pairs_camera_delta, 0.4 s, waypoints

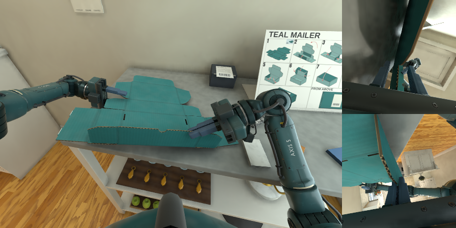R 62 52 413, -89 39 22, 10 67 -74, 2. L -183 -58 573, 97 22 5, 20 -76 -62, 40. Base. Head 0 42. Camera 407, 0 -74 -67

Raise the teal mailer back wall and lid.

R: position x=+0 y=+0 z=+0 rotation rx=-0.4 ry=-0.2 rz=+0.4 grip=-2 | L: position x=+20 y=+4 z=+2 rotation rx=-0.3 ry=+1.6 rz=+1.5 | base forward=+0 left=+0 turn_left=+0.0 | head pan=-0.1 tilt=-0.1
